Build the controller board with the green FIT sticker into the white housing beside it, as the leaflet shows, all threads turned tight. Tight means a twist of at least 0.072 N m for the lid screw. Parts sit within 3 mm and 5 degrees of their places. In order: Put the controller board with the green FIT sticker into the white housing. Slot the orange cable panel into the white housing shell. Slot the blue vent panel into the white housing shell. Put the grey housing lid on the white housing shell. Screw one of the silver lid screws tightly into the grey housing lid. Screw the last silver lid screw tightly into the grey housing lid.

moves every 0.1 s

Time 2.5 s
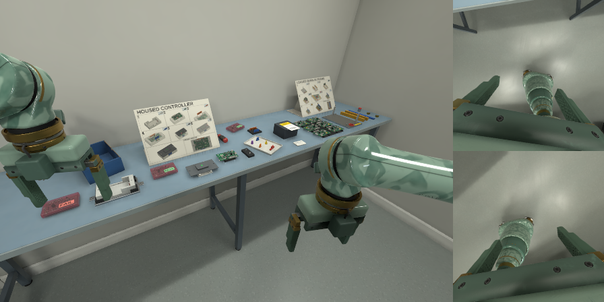C532 R550603312499600500599501514110e619556289 L429576318500600501599500514110e381537265 E492532

hold
hold
B502499502
B504498504
L500500500 B506498505
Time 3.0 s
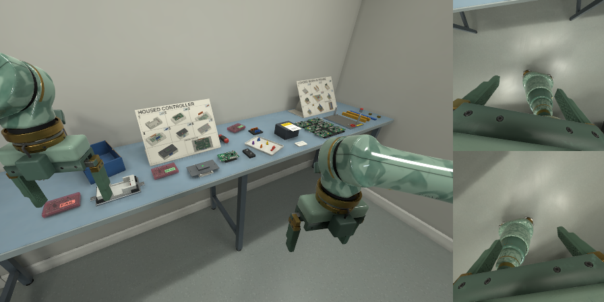C532 R550603312499600500599501514110e619556288 L429576318500600501599500514110e381537265 E492532

R500500500 B507498507
B509497509
B511496511
B513495512
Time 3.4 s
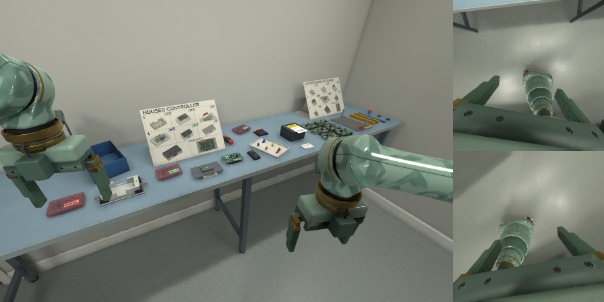C532 R550603312499600500599501514110e619556288 L428576318500600501599500514110e381537265 E492532

B514494513
B516494515
B517494517
B519493519
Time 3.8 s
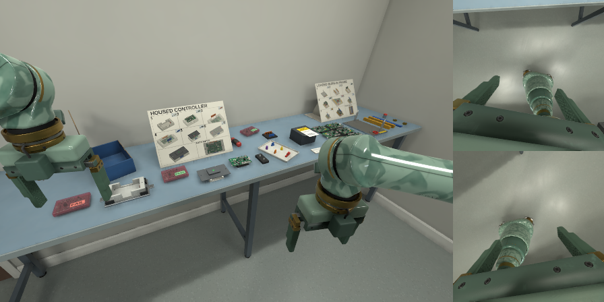C532 R550603312499600500599501514110e619556287 L428576318500600501599500514110e381537265 E492532

B520492519
B522492520
B523492522
B524491523
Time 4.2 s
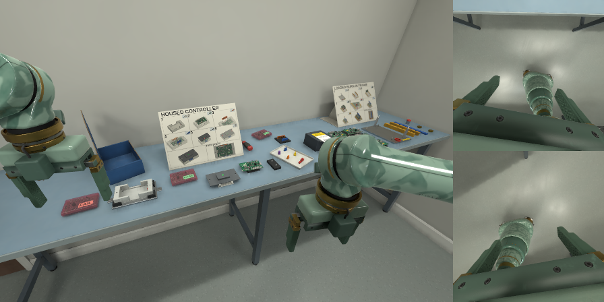C532 R550603312499600500599501514110e619556286 L428576318500600501599500514110e381537265 E492532

B525491524
B525491525
B526490525
B528489526
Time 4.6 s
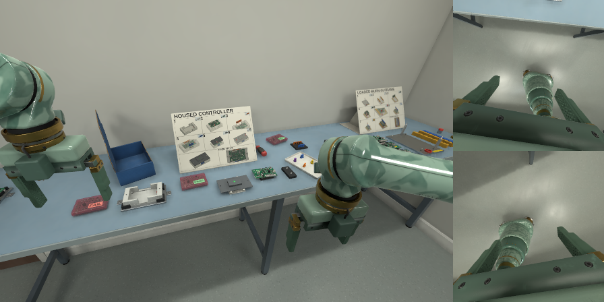C532 R550603312499600500599501514110e619556286 L428576318500600501599500514110e381537265 E492532

B528490527
B528490528
B529490528
B529489528
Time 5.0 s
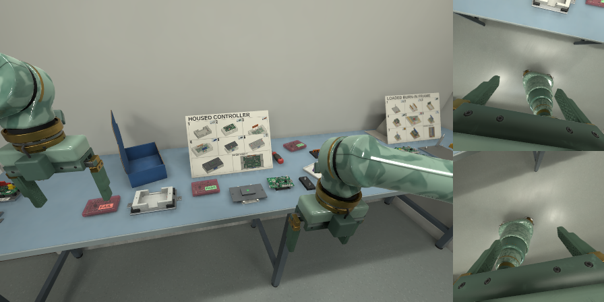C532 R550603312499600500599501514110e620556286 L428576318500600501599500514110e381537265 E492532

B529489528
B530489528
B530490528
B529490528
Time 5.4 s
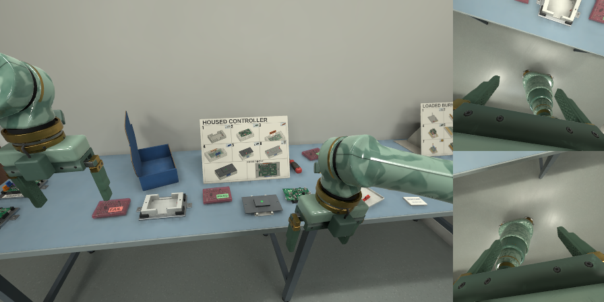C532 R550603311499600500599501514110e619556286 L428576318500600501599500514110e381537265 E492532

B528490527
B528489527
B528490526
B528490526
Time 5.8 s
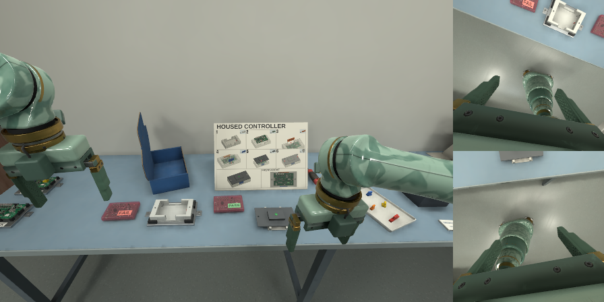C532 R550603312499600500599501514110e619556286 L428576318500600501599500514110e381537265 E492532

B526490526
B525491525
B524491523
B523491522
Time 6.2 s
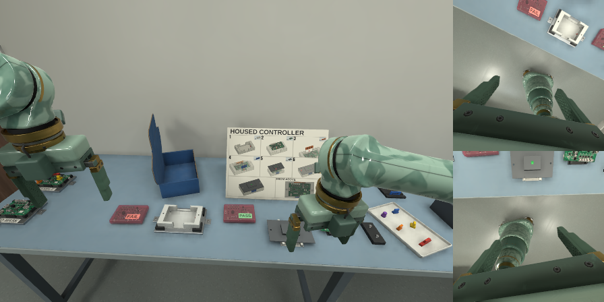C532 R550603312499600500599501514110e619556286 L428576318500600501599500514110e381537265 E492532

B523492521
B521492520
B520493519
B518493518
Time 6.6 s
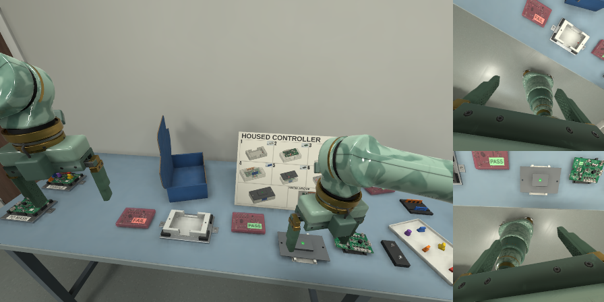C532 R550603312499600500599501514110e619556287 L428576318500600501599500514110e381537265 E492532

B517494516
B515494515
B513495513
B512496511
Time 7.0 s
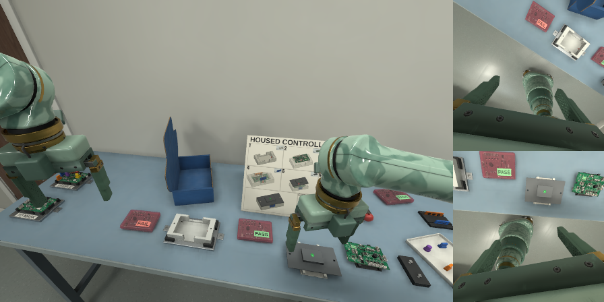C532 R550603311499600500599501514110e619556287 L428576318500600501599500514110e381537265 E492532

B511496510
B508496508
B506497506
B505499504
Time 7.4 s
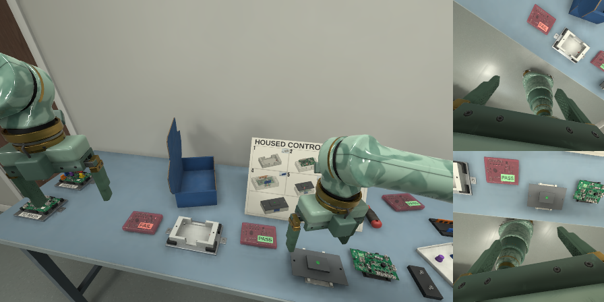C532 R550603312499600500599501514110e619556288 L428576318500600501599500514110e381537265 E492532

L500499499 B503499503
hold
hold
hold
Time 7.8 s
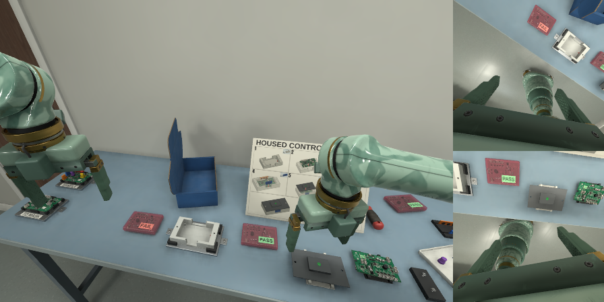C532 R550603312499600500599501514110e619556289 L428576318500600501599500514110e381537265 E492532

hold
hold
hold
hold
L500500499
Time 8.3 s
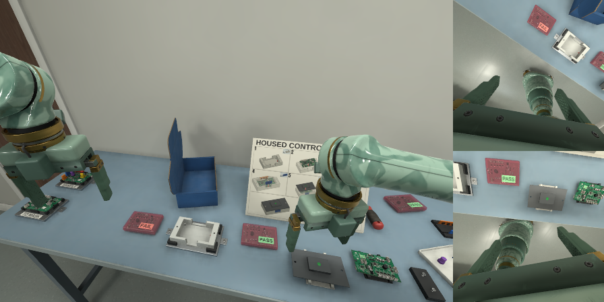C532 R550603312499600500599501514110e619556289 L429576318500600501599500514110e381537265 E492532

R500504500e501500501 L500504500e500499499
R500512500e501503502 L500512501e499501499
R500520500e501510503 L500519501e498507499
R500525500e501515503 L500524500e498512500
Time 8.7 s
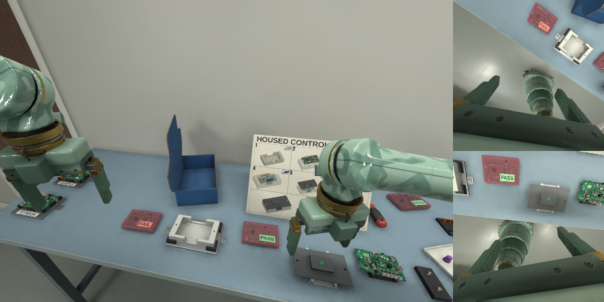C532 R550604310500600500599501514110e620553288 L429577317500600501599500514110e381533263 E492532

R500525500499500500500e501517503 L500526500e497514501
R500518500e501514503 L500519500e498512501
R500515500e501513503 L500515499e498512501
R500515499e501513503 L500515499e498512502
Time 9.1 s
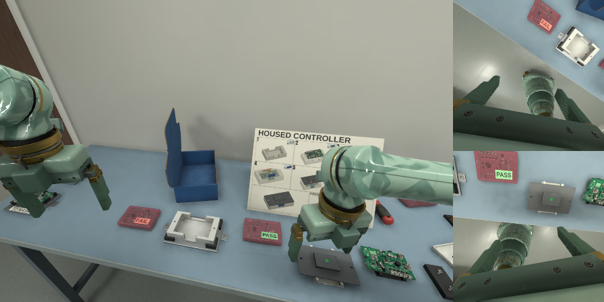C532 R551606308499600499599501514110e620553287 L429579314500600501599500514110e380532261 E492532

R500514499e501513503 L500514500e499512502
R500514500e501513503 L500514500e499513501
R500515500e501513503 L500515499e498512501
R500514499e502512503 L500513499e498511501
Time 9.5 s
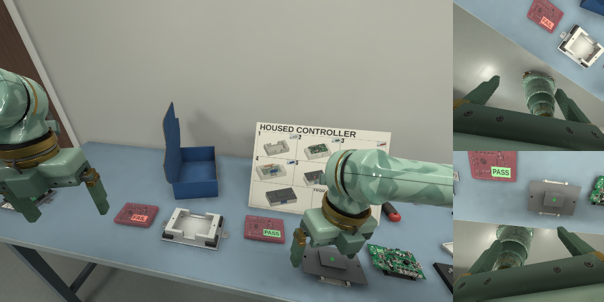C532 R551605305499600499599501514110e621551285 L430578311500600501599500514110e380530259 E492532

R500512499501500500500e502512503 L500511499e498511501
R500507499e502509503 L500507498e499507500
L500501498
hold
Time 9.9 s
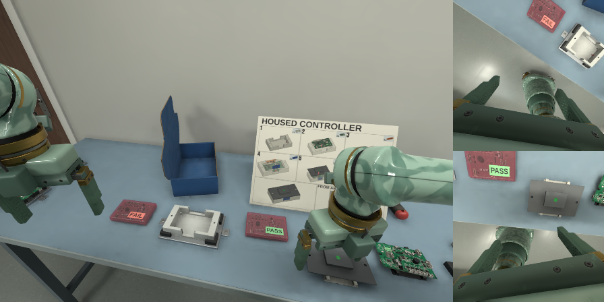C532 R552602302500600500599500514110e622549283 L430575308500600501599500514110e379527256 E492532

hold
hold
hold
R505501501500504500500
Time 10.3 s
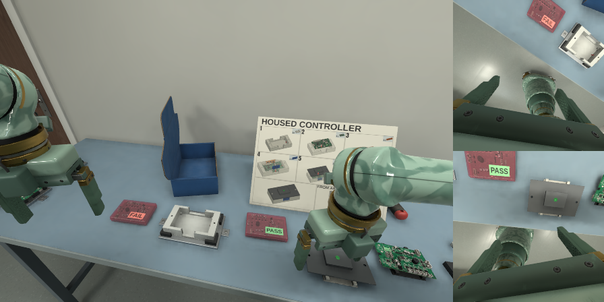C532 R552603302500600500599500513110e622549284 L430575308500600501599500514110e379527256 E492532

R511501502500510500495
R521502504500519500500
R530503506500527500496
R536505507500533500500
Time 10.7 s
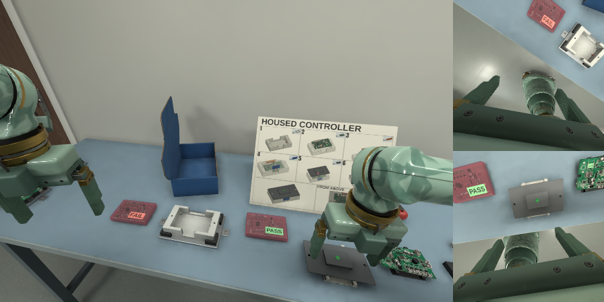C532 R562604305499600500598501480101e628549276 L430575308500600501599500514110e379527257 E492532

R539505508500536499496
R541505508500538499500
R541505509501538499496
R541505509501537499500
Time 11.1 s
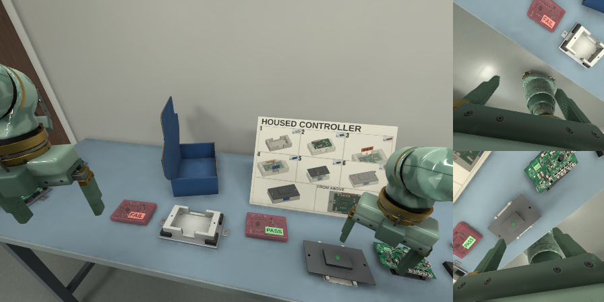C532 R580606309500600500571500429093e635550263 L430575308500600501599500514110e379527257 E492532

R540505508500537500497
R540505508500537500500
R541505509500537499500
R541505509500538499500
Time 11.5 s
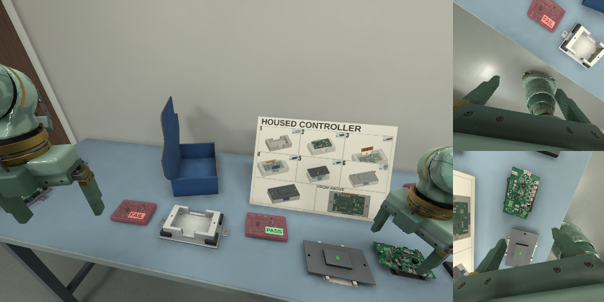C532 R598609313500600499521499402090e638550253 L430575308500600501599500514110e379527257 E492532

R539506508501537499500
R535509507501533499500
R530513506501527500500
R518516503500516500500
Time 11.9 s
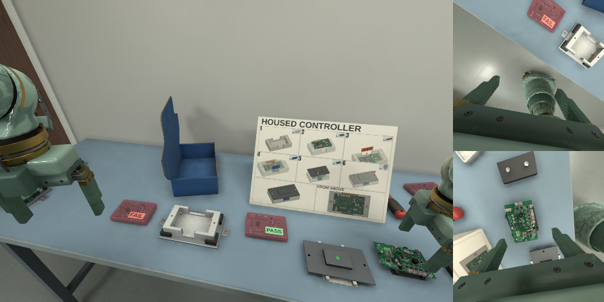C532 R613614316499600500474500403090e639550249 L430575308500600501599500514110e379527257 E492532

R506515501
R500509500
hold
hold
hold
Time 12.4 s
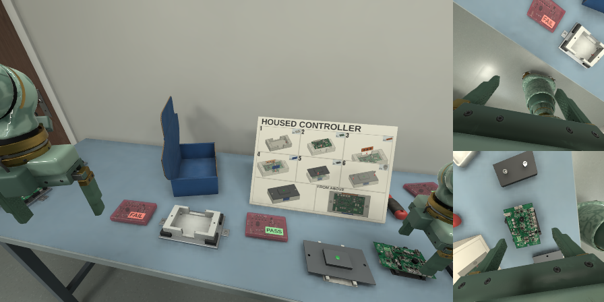C532 R613617316500600500473500404090e639550249 L430575308500600501599500514110e379527257 E492532

hold
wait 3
R501504501500500500497
R502509503500500499493
R503516505
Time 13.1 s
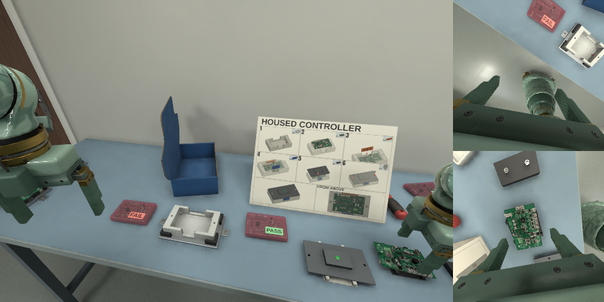C532 R613620317500600500473500404083e639551250 L430575308500600501599500514110e379527257 E492532

R503521505
R503520504
R502517502
R501513500
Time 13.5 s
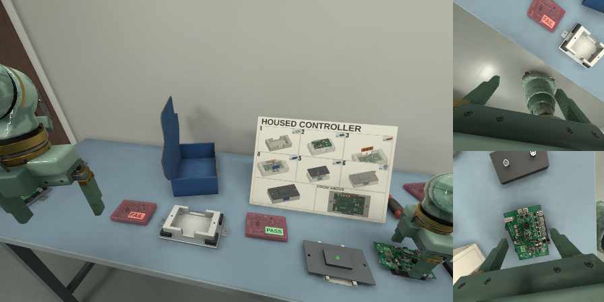C532 R615629319500600499473500404083e638552253 L430575308500600501599500514110e379527257 E492532

R500510499
R500505500
R500501500
hold
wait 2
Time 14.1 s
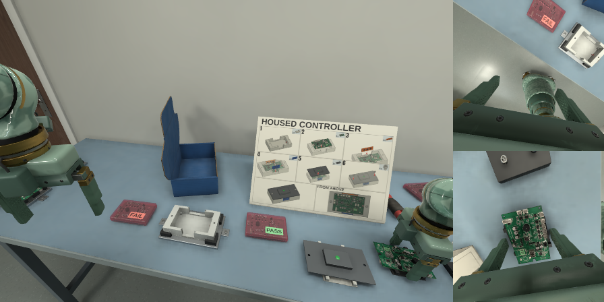C532 R614631319500600500473500404083e638553254 L430575308500600501599500514110e379527257 E492532

R500500500500500500477
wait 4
R500500499500500500490
hold
hold
R500492500
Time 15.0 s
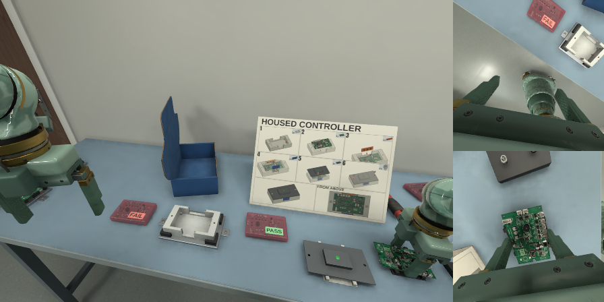C532 R614631319500600500473500404068e638553254 L430575308500600501599500514110e379527257 E492532

R498483500
R491475501500495501500
R481470504500488501500
R465474507500477500500
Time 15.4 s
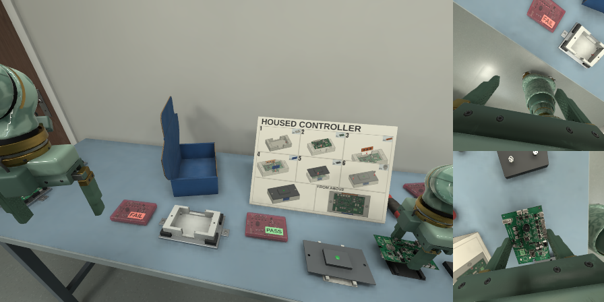C532 R610621320500600500481500402068e638551254 L430575309500600501599500514110e379527257 E492532

R451482510500468500500e491498529
R444488512499464500500
R443490512500462500500
R443496511500462501500
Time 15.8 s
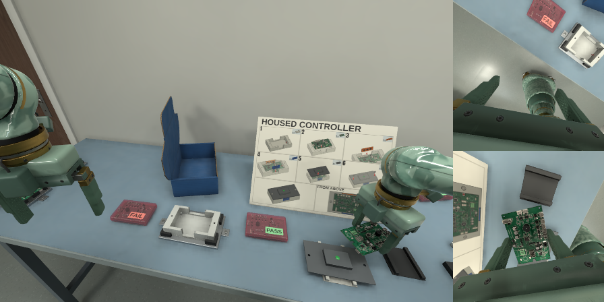C532 R587615324501600500534500406068e632551268 L430575309500600501599500514110e379527257 E492532

R442498511500463501500
R442499511500463500500
R443500512500463500500
R443500512500463501500
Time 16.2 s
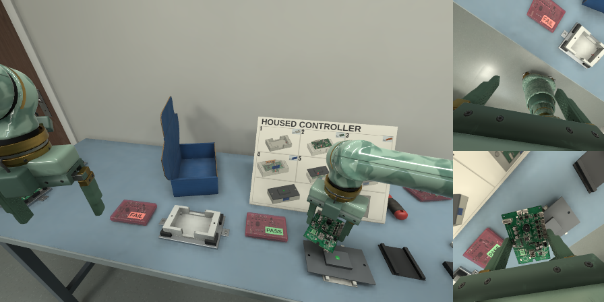C532 R562614329501600500580499440068e620553286 L430575309500600501599500514110e379527257 E492532

R444499511500463501500
R444499511500463500500
R443499511500463500500
R442499511500462501500
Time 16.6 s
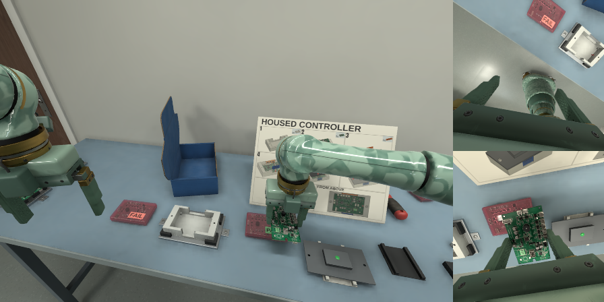C532 R536614334501600499600499494068e601555301 L430575309500600501599500514110e379527257 E492532

R443500511500462501500
R443500511501463500500
R444500511501463500500
R444499512500462501500
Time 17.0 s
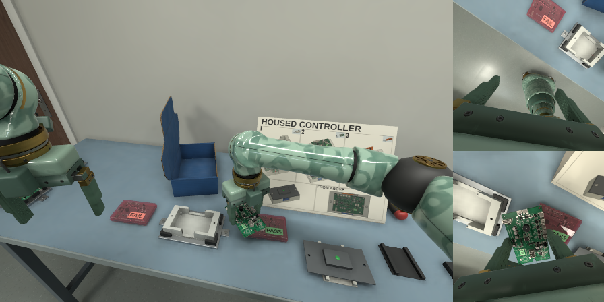C532 R511614339501600499587500550068e577559310 L430575309500600501599500514110e379527257 E492532

R443499512500463501500
R443500512501463501500
R445501512501463500500
R451505510501467500500
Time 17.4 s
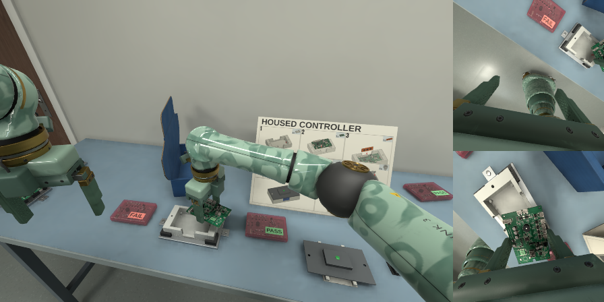C532 R486615344500600499545501589068e549562309 L430575309500600501599500514110e379527257 E492532

R460509508501473500500
R477513505501484501500
R493514503
R501510502
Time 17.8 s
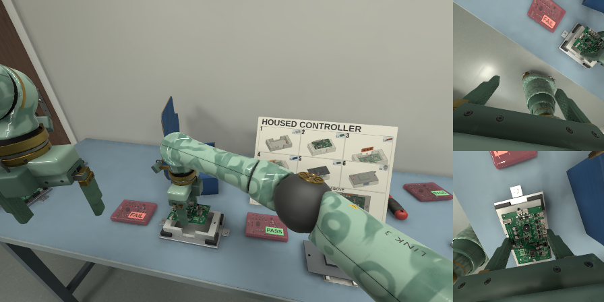C532 R474620346500600499520501598068e533564305 L430575309500600501599500514110e380527257 E492532

R501503501501500500500
hold
hold
hold
hold
